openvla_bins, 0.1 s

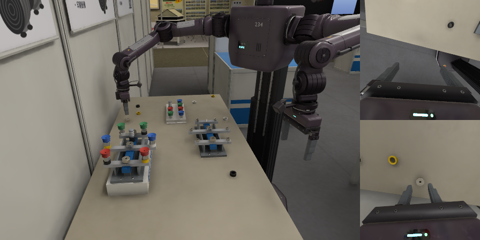R -300 -51 1371, 2 90 44, 30 41 -86, 41. L 365 82 777, 2 90 43, -20 -42 88, 110. Base. Camera 609, -2 -90 -44

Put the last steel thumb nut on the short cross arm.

128 129 129 128 128 128 96 128 128 128 128 128 128 255 128 128 128
